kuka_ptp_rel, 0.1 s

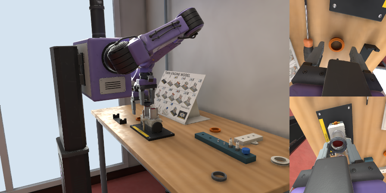R joints 117 12 67 127 -56 -72 36, 283 13 149, 0 0 -100, 100 -2 0, 47. L joints 94 60 60 138 -85 -84 13, 318 181 59, 0 0 -100, -100 2 0, 72. Torso joints 794. Base. Camera -248 -1070 416, 42 89 -19, 90 -44 -4

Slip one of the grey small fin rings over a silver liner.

R: PTP_REL {A1 -0.21, A2 -0.17, A3 -0.32, A4 0.01, A5 -0.53, A6 0.33, A7 0.10}
R: GRIP(36.8)
